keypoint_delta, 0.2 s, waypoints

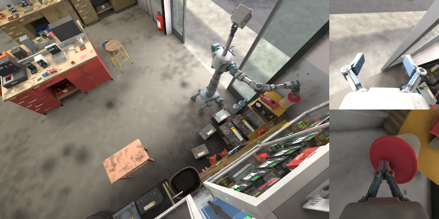R 1349 1529 781, 50 83 -24, -75 55 36, 0. L 999 1872 1815, 87 49 -2, 8 -17 -98, 96. Base. Camera 2791, -8 91 41, 100 9 0

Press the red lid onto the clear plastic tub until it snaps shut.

R505512496496504502496503502 L503499498500502500500501500 B500500500
